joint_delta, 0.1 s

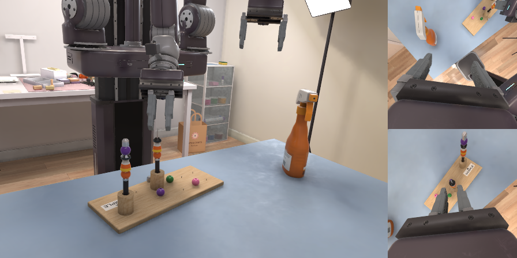R joints -24 27 28 120 -118 34 -6, 430 -141 147, 51 -31 -80, -54 -84 -2, 25. L joints 16 -5 14 127 35 38 91, 371 199 324, 28 -29 -92, -72 -69 0, 94. Torso joints 785. Base. Camera 971 -428 330, -78 55 -30, 56 83 6

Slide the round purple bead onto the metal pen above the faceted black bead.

R490527473480596487495500 L500500500500500500499500
